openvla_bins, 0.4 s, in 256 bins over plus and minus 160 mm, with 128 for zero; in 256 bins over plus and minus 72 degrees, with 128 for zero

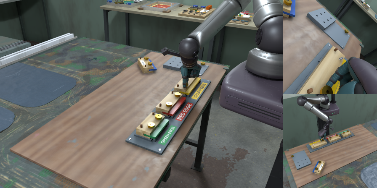R 202 -49 1179, -3 87 50, 37 -45 81, 10, tips 15 28 124, 15 62 125, 6 45 62, -10 43 55, -22 42 50. Base. Camera 602, 1 -87 -50

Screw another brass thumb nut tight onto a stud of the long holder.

128 128 128 127 201 169 0 128 128 128 128 128 128 128 128 128 128 128 128 128 128 128 128 128 128
